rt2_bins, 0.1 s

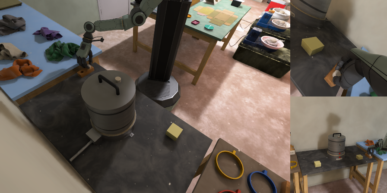R 428 -570 58, 0 1 -100, 96 -27 0, 20, tips 19 35 148, 27 75 150, 5 74 150, -16 69 146. Base. Camera 1261 -72 816, -63 -3 -78, -14 99 8

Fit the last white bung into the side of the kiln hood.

0 128 128 134 126 127 130 243 128 128 128 128 128 128 128 128 128 128 128 128 128 128 128
